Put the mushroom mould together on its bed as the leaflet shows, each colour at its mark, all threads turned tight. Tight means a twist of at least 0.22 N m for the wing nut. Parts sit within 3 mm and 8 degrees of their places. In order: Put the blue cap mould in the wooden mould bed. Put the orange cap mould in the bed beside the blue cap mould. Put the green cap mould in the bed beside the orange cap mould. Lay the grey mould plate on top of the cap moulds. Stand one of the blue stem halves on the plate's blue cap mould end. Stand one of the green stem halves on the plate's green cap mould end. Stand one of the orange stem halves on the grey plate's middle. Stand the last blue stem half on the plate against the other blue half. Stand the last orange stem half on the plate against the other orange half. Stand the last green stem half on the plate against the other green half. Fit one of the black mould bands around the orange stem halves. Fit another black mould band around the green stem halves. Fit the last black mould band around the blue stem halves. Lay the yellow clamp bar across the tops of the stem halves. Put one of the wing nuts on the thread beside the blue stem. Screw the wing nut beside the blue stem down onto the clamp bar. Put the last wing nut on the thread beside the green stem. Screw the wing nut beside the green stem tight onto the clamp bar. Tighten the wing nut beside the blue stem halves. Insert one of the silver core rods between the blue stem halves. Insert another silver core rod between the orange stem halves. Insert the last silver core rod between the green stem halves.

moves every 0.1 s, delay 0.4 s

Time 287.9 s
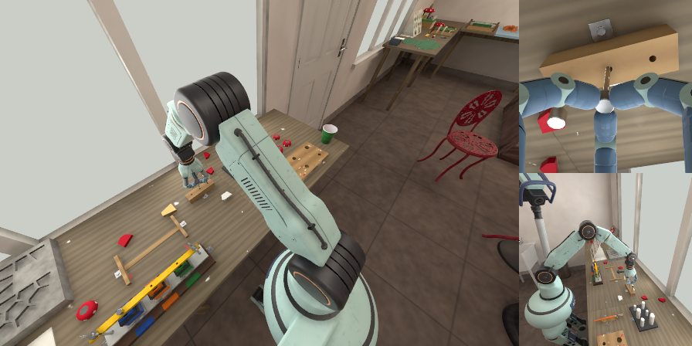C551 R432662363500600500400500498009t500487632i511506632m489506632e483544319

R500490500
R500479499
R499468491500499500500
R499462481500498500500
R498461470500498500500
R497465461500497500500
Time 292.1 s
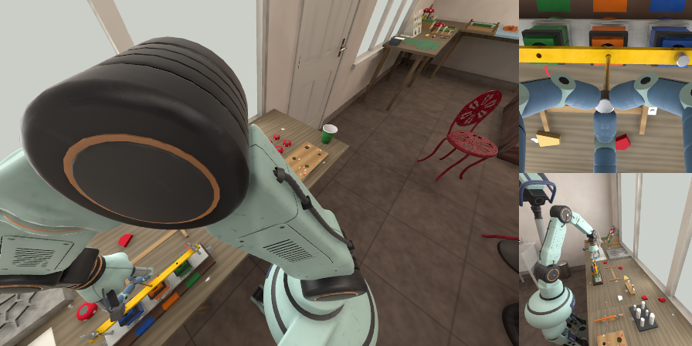C551 R423636264505600501404505472009t500487632i511506632m489506632e489521273

R500504500
hold
hold
hold
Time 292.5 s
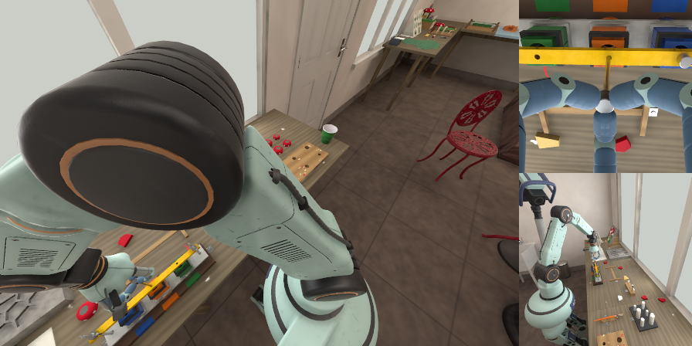C551 R423637264505600501404505472009t500487632i511506632m489506632e488522273

R500509500
R500519500
R500525500
R500527500
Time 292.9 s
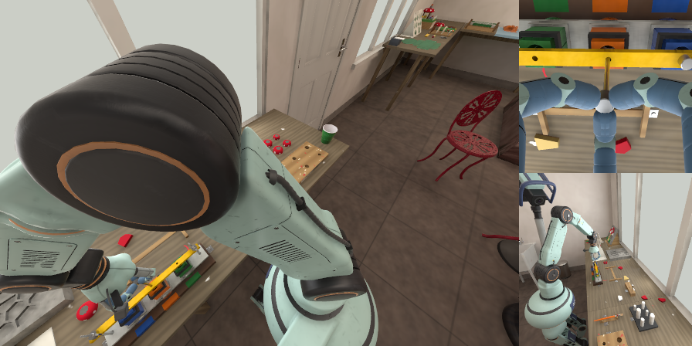C551 R423638264505600501404505472009t500487632i510506632m489506632e488522273

R500527500
R500524500
R500517500
R500511500
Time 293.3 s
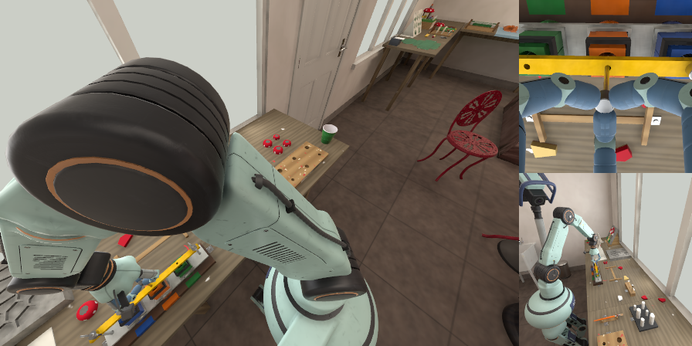C551 R423645264505600501404505472009t500487632i510506632m489506632e484525273

R500505500
hold
hold
R500500500
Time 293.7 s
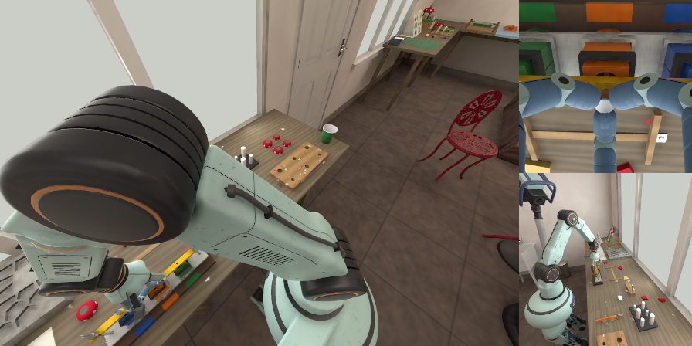C551 R423655264505600501404505472009t500487632i510506632m489506632e479529272

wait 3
Rt500503498i495498497m505497496
Rt500501499i498499499m502499499
R500501501t500499500i501500500m499500500
Rt500497500i502501500m498501500
Rt500495500i504502500m496502500
R500501500t500494500i506504500m495503500
Rt500497501
Rm498502501
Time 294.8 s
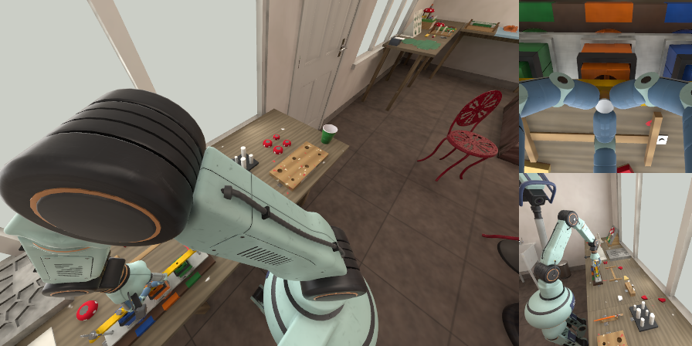C551 R423656264505600501404505472011t500486632i512506632m488506632e478529272

hold
hold
hold
hold
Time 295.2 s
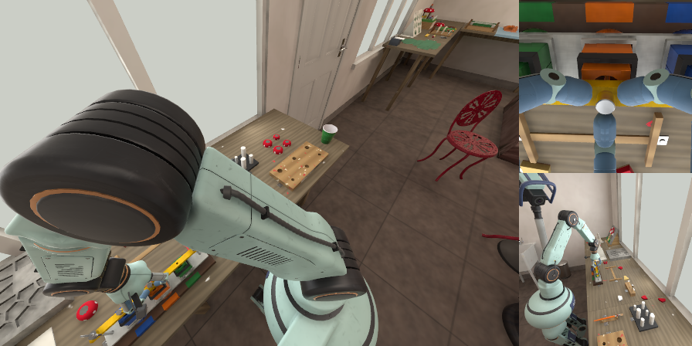C551 R423657264505600501404505472023t500480632i517510632m483509632e478529272

hold
hold
hold
R500500499
hold
hold
Ri499500500
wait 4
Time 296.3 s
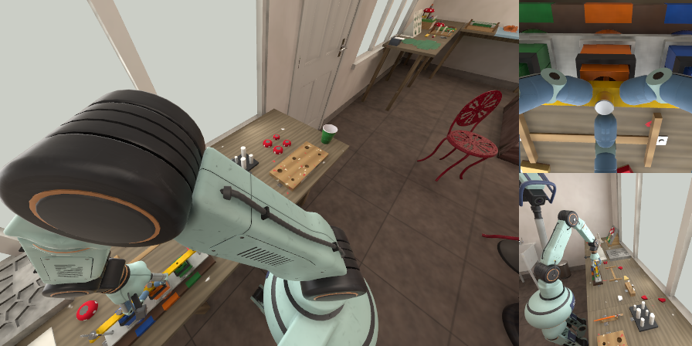C551 R423657264505600501404505472024t500481633i518510632m483510633e478529272

hold
hold
hold
hold
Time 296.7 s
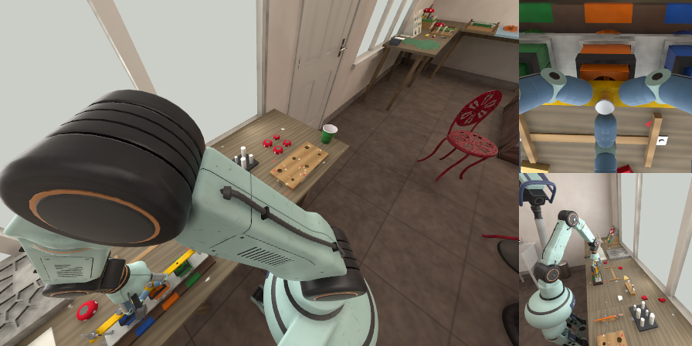C551 R423657264505600501404505472023t500481633i517510632m483510633e478529272

hold
hold
hold
hold
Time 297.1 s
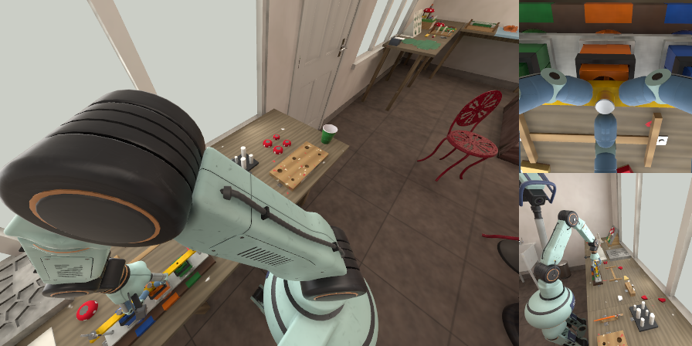C551 R423657264505600501404505472023t500481633i517510632m483510633e478529272

hold
hold
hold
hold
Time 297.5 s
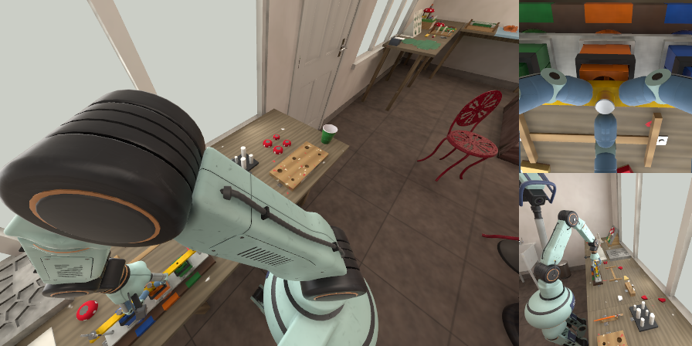C551 R423657264505600501404505472023t500481633i517510632m483510633e478529272

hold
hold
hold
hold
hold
